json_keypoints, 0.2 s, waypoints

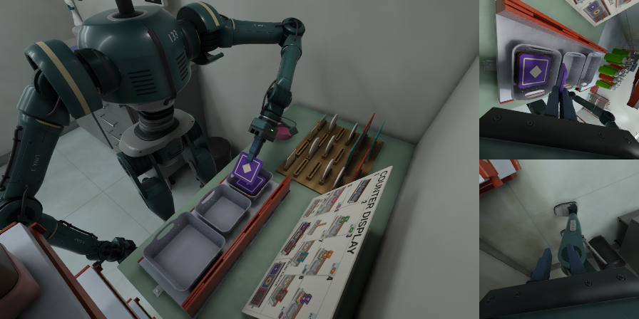R 114 -315 565, -7 41 -91, -100 2 8, 30. L 368 96 976, 6 -70 -71, 6 -71 70, 5. Base. Camera 715 -307 1509, -50 50 -71, 73 68 -3
{"right": {"points": [121.7, -363.6, 674.7, 138.5, -315.5, 563.3, 89.0, -314.4, 567.3]}, "left": {"points": [361.1, 180.4, 1061.6, 368.6, 87.5, 985.0, 367.1, 105.1, 967.5]}, "base": [0.0, 0.0, 0.000]}

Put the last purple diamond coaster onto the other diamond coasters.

{"right": {"points": [121.8, -363.5, 674.7, 138.5, -315.4, 563.2, 89.0, -314.3, 567.4]}, "left": {"points": [361.7, 181.8, 1036.8, 369.3, 90.6, 958.5, 368.1, 104.7, 944.4]}}
